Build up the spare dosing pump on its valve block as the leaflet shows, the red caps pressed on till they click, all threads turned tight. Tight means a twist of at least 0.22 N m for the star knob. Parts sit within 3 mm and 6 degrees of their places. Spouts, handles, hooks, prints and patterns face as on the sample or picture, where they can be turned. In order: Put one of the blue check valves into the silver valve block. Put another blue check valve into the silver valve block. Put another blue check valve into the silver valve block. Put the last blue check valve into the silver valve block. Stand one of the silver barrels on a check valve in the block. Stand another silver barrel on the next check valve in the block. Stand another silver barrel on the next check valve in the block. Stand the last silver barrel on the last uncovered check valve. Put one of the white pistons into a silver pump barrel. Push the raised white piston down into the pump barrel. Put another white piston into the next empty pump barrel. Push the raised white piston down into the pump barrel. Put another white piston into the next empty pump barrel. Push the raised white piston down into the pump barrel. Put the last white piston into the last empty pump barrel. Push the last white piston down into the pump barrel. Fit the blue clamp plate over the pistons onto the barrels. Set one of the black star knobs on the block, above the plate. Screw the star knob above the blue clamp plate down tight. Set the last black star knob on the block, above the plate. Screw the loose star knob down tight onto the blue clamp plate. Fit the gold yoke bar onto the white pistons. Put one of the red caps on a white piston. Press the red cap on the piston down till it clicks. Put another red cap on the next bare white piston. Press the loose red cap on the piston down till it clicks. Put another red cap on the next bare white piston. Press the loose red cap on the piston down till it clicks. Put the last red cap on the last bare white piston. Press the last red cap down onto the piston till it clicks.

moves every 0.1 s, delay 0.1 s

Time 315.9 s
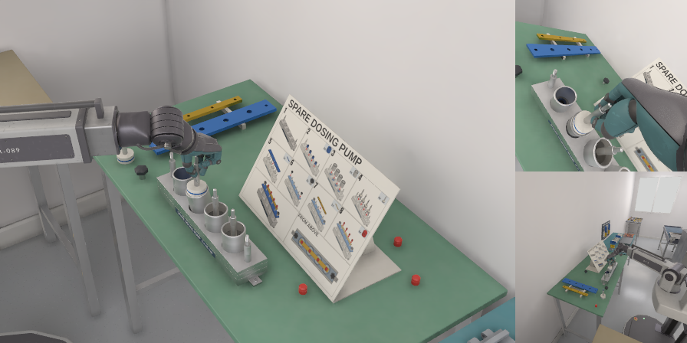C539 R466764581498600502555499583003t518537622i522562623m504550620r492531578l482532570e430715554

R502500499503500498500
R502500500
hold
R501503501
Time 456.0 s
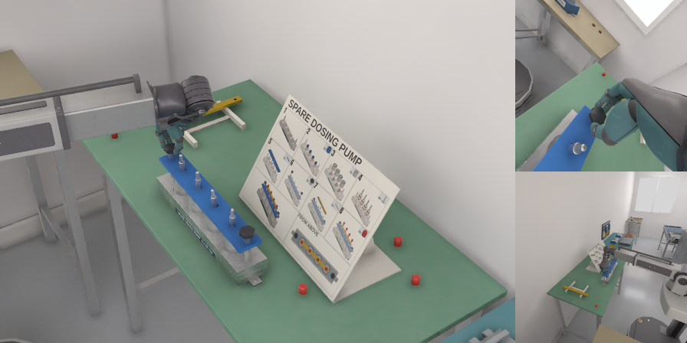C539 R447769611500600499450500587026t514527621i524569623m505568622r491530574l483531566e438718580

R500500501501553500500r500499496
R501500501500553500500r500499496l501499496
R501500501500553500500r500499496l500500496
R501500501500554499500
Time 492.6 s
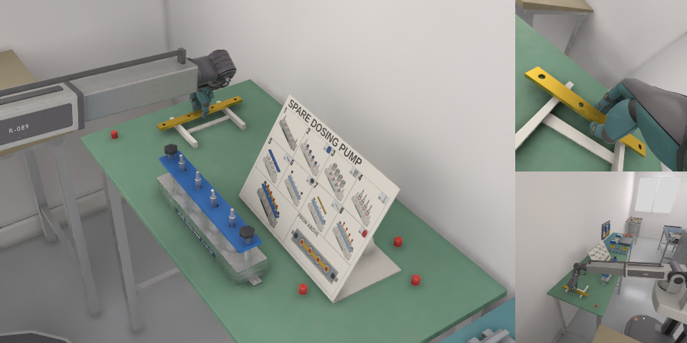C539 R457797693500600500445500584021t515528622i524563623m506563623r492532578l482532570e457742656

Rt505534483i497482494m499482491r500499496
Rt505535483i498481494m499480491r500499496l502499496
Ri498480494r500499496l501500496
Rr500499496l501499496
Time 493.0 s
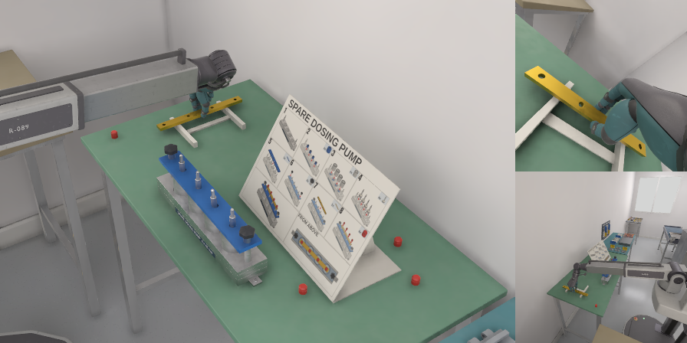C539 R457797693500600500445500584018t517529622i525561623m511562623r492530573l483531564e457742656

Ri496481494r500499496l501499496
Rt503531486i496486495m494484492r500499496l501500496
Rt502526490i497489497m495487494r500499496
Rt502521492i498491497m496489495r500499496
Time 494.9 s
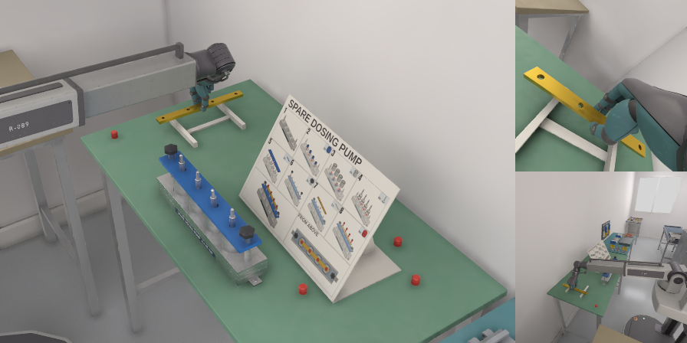C539 R458787693500600500452500588019t515527622i524561623m507561623r493529567l483529562e455734655

R500449495500516500500
R502448487500517501500
R503452476500517501500
R505464463500517500500
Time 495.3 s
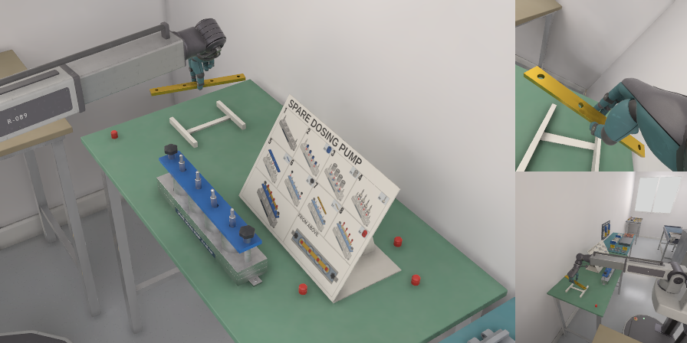C539 R458766687499600500475500597019t515527622i524561623m507561623r493529567l483529562e449715646

R506477453500518500500
R507489447500518500500
R508496445500517500500
R508499444500517500500
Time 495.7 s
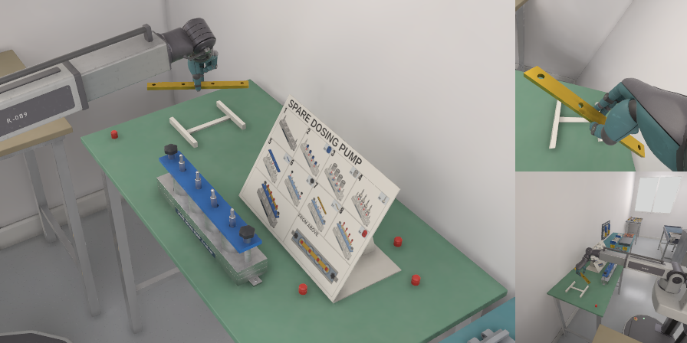C539 R460759669500600500498500600019t515527622i524561623m507561623r493529567l483529562e445710630

R508499445499517500500
R508499445499517500500
R508499445499517500500
R507500444499517500500
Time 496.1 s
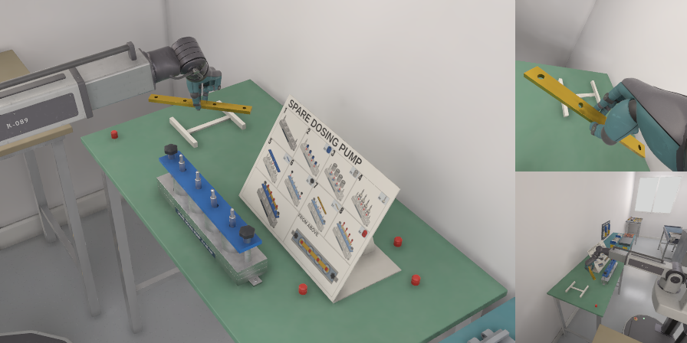C539 R464759642500600500527500596019t515527622i524561623m507561623r493529567l483529562e438710603

R507500445500517500500
R508500445500517500500
R508499445499518500500
R508499445499518501500
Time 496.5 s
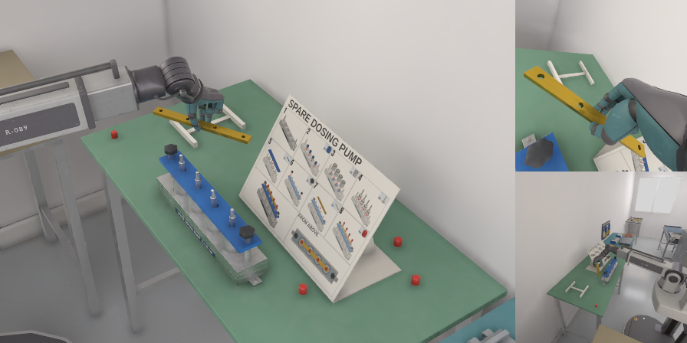C539 R466759620500600501548499587019t515527622i524561623m507561623r493529567l483529562e433710588

R508500445499517501500
R508500445499517500500
R508499446499517500500
R508500450499516500500
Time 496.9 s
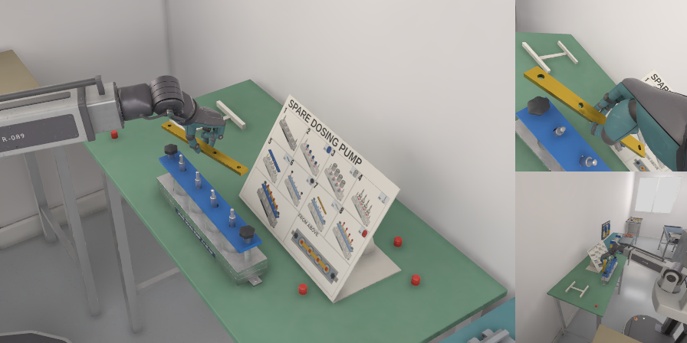C539 R470758594499600501572500569019t515527622i524561623m507561623r493529567l483529562e428710567

R507501455499514500500
R506502463499511500500
R505503471499509500500
R504504482499506500500
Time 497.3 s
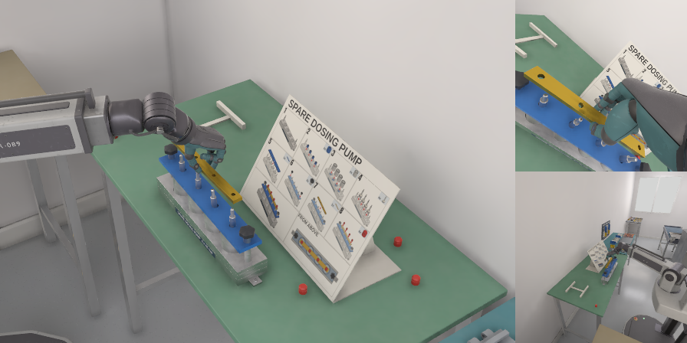C539 R472759577499600501583500555019t515527622i524561623m507561623r493529567l483529562e426710556

R503505490
R502504496
hold
hold
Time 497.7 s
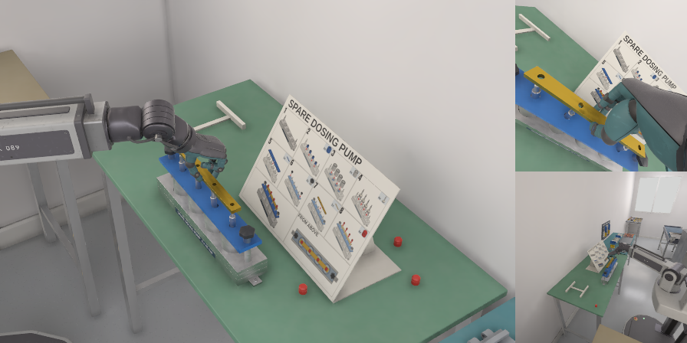C539 R472761574500600501584500554019t515527622i524561623m507561623r493529567l483529562e426712554

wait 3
R500500501
hold
R501500501
hold
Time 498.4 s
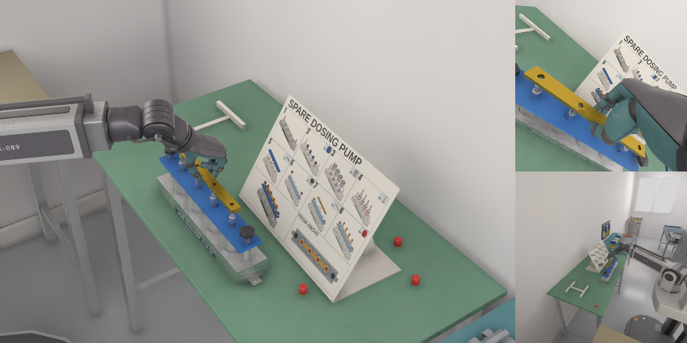C539 R472761574500600501584500554019t515527622i524561623m507561623r493529567l483529562e426712555

hold
R499501500499499500500
R498503500498498500500
R499503500
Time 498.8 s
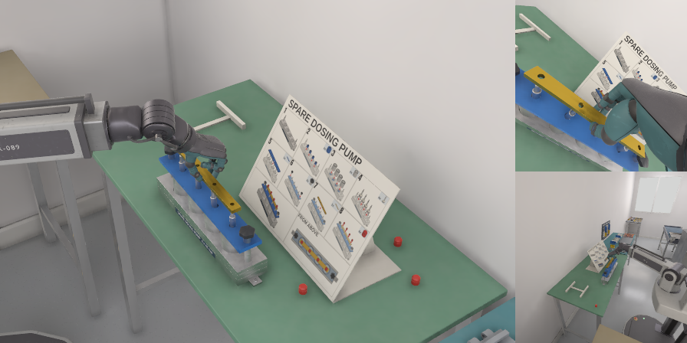C539 R472761574500600500584500554019t515527622i524561623m507561623r493529567l483529562e426712555

R501503501
R501503501
R501503500
R500503500
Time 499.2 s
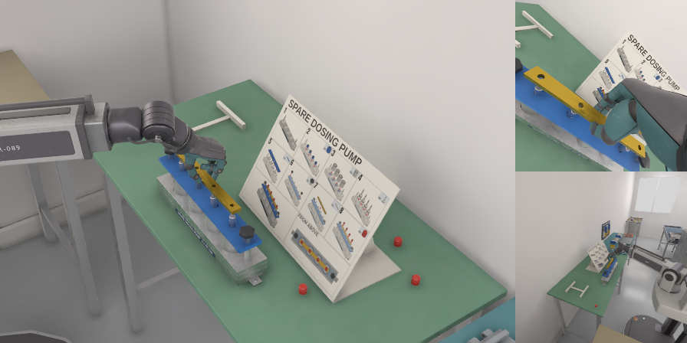C539 R472763574500600499583501555019t515527622i524561623m507561623r493529567l483529562e426713555

R500504500
R501505500
R501505500
hold
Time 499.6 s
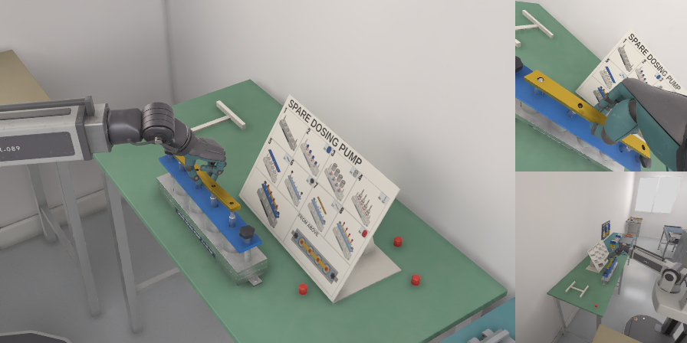C539 R472764574500600499583501555019t515527622i524561623m507561623r493529567l483529562e426714555

R501502500
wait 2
R502502501
hold
R501502502
hold
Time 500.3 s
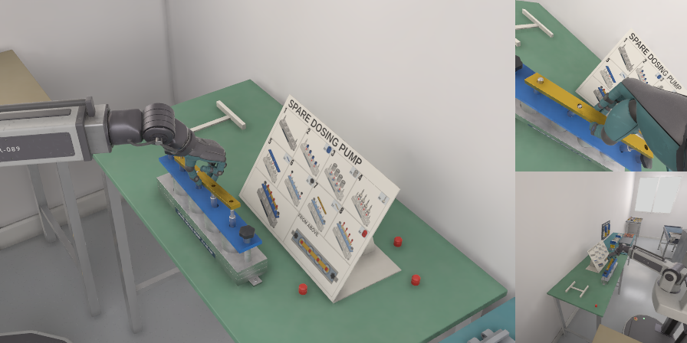C539 R472764575500600499583501555019t515527622i524561623m507561623r493529567l483529562e426714555

R500502501
R499502500
R499502499
R500501499
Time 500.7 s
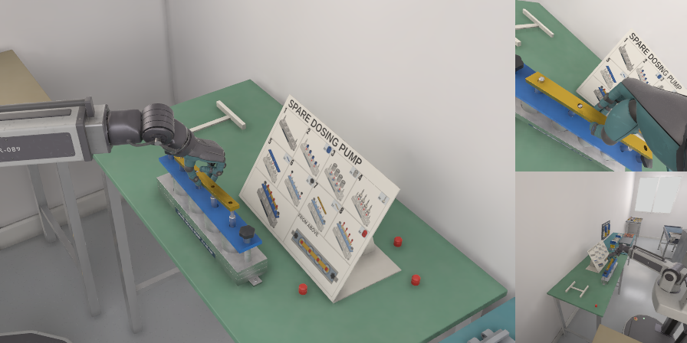C539 R471764574500600499583501555019t515527622i524561623m507561623r493529567l483529562e426714555

R501500499
R502499499
R503499500
R503500501
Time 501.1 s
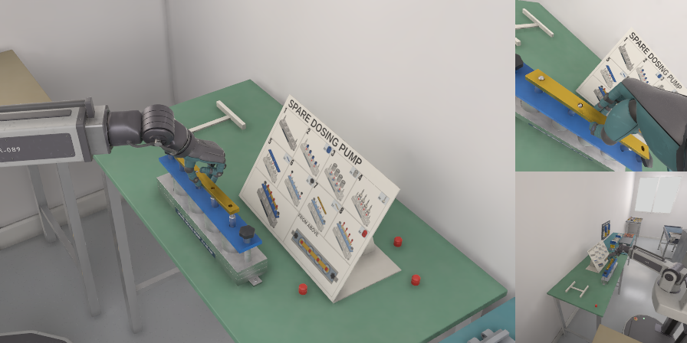C539 R471764574500600499583501555019t516527622i524561623m507561623r493529567l483529562e426714555

R503500502
R502500502
R500500501
hold
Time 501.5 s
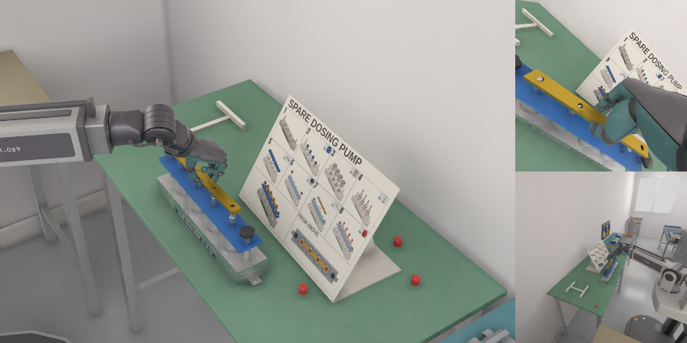C539 R472764574500600499583501555019t515527622i524561622m507561623r493529567l483529562e426714555

R500500500
hold
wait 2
R501502500
R501505500
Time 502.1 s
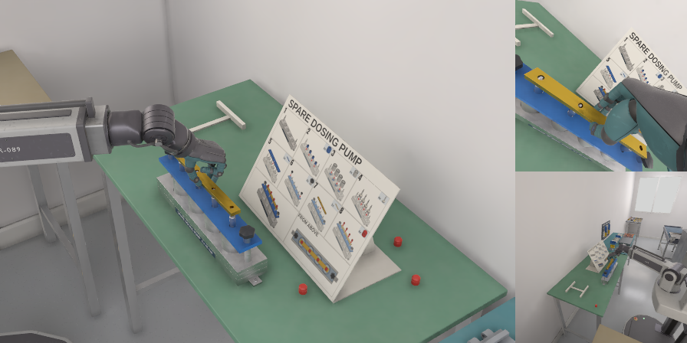C539 R472765574500600499583501555019t515527622i524561623m507561623r493529567l483529562e426715555

R501506500
R500507501
R500506501
R501505500
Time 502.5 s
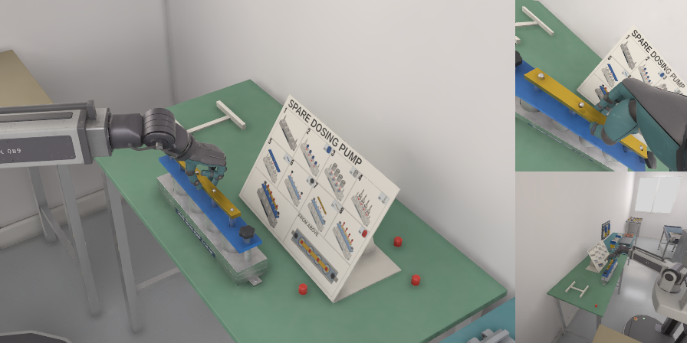C539 R472768574500600499583501555019t515527622i524561622m507561623r493529567l483529562e426717555

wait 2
Rt502516495i499494498m499493497r500500498l500500501
R501501500t501505499i500498500m500498499r500500499
Rt500499500i500501500m500501500r500500501l501500500
Rr500500501l501500500
Ri500501500m500501500
R500499501t500499500i500501500m500501500
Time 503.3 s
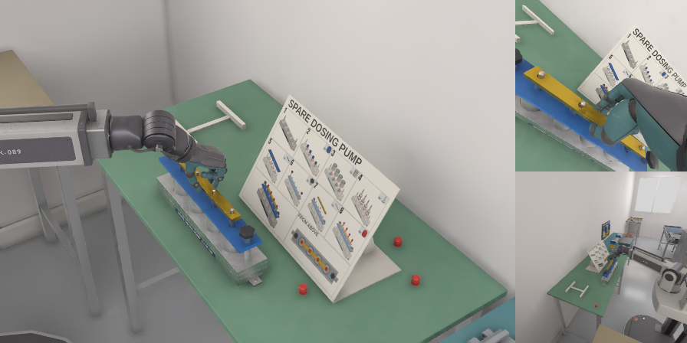C539 R472768574500600499583501555022t515525622i524562623m507562623r493529568l483528562e426717555

R500494501t500497500i500503501m500503500r500500499
R501487501t500494500i500509500m500508500r499500503l500501502
R503478506500501500500t500492500i500512500m500511500l501501503
R504473514500503500500t500493500i500512500m500511500l500502505
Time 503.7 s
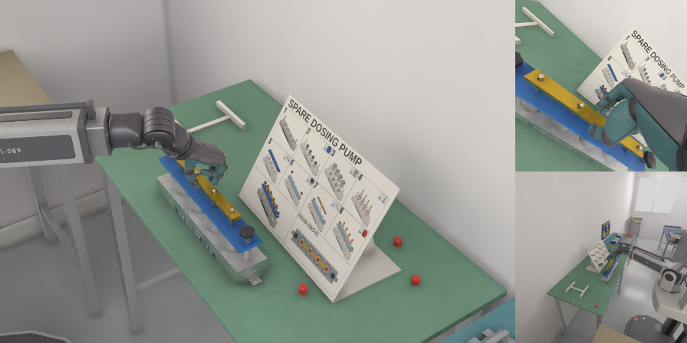C539 R472764575500600499584501555032t515521622i524568624m507568623r493529569l482529563e426713556

R498477529500504500500t500496500i500507499r499501503
R491483542500505500500t500499500r499501503
R485490548500506500500t500502500r499501503l501501502
R482497551501506500500r500501503l501501502
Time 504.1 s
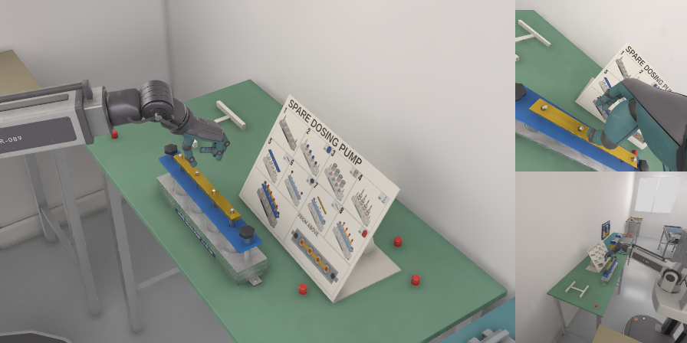C539 R469755589500600498587501549046t515516622i524577623m507577623r492530573l482530567e422706570

R480500551501506500500r500501503l501501502
R478500550501505500500r500501503
R477500548501505500500l501501501
R475500547501505501500l500501501
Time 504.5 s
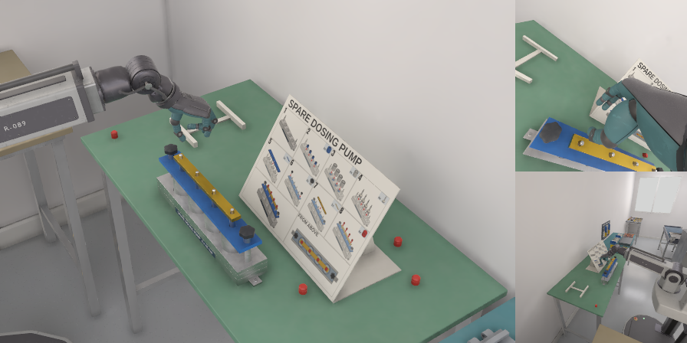C539 R461754608500600499591501542044t515518622i524577623m507577623r492531577l482531569e415706584

R474500547501505501500l500501501
R472500546501505500500l500501501
R471501545500505500500
R469501544500504501500
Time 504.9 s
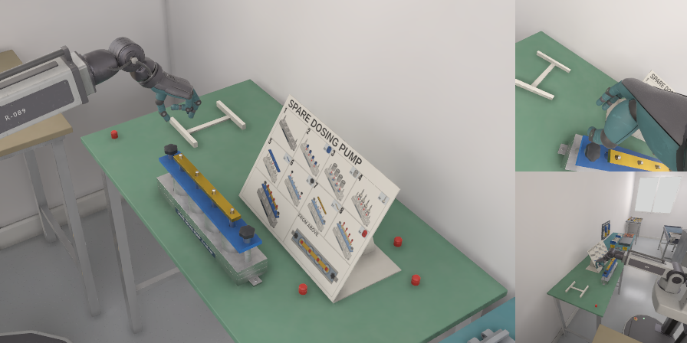C539 R448754631500600499594500534044t515518622i524577623m507577623r492531578l482532570e402707606

R468500543501504501500
R467500541501505500500
R466500540501505500500
R464500539501505501500
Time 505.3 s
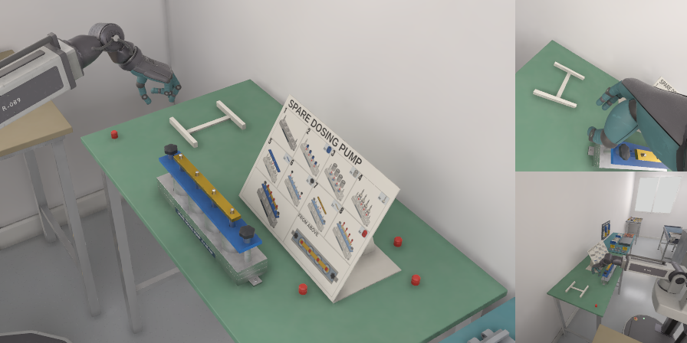C539 R433755649500600499596500527044t515518622i524577623m507577623r492531578l482532570e389707622

R462500538500505501500
R462501536500505501500
R461504534501505501500
R461509532501505501500
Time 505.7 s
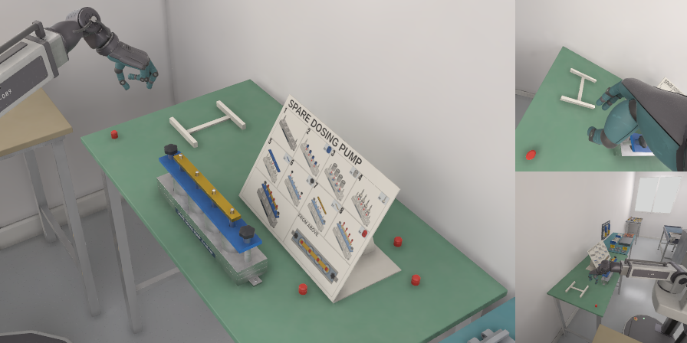C539 R416755666500600500598500519044t515518622i524577623m507577623r492531578l482532570e375707637

R464521526500505500500
R469533519500505500500
R478542506500505501500
R487547495500505501500
